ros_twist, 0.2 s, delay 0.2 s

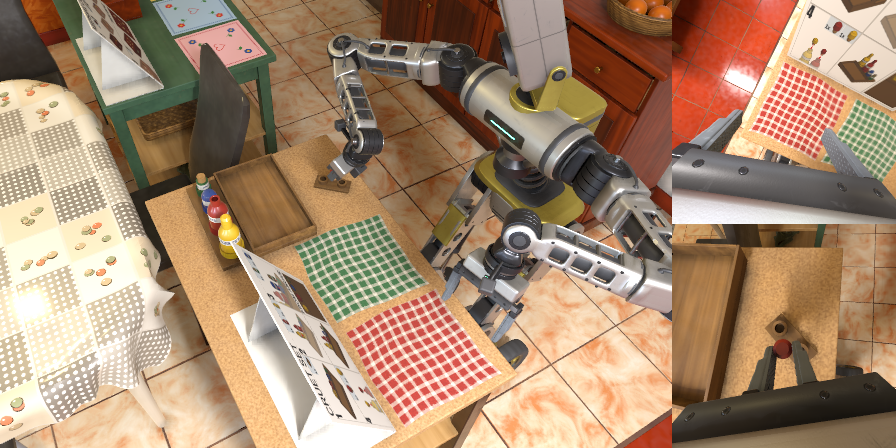R 345 -308 72, 12 -48 -87, -97 -24 0, 23. L 416 273 233, 34 5 -94, 17 -99 0, 110. Base. Camera 933 584 1181, -34 -52 -78, -84 55 0

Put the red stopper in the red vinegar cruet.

right_twist: {linear: {x: 0.219, y: -0.025, z: 0.067}, angular: {x: -0.01, y: 0.00, z: 0.47}}
right_gripper: {position: 0.014}
left_twist: {linear: {x: 0.000, y: 0.000, z: 0.000}, angular: {x: 0.00, y: 0.00, z: 0.00}}
left_gripper: {position: 0.110}
cmd_vel: {linear: {x: 0.000, y: 0.000}, angular: {z: 0.00}}
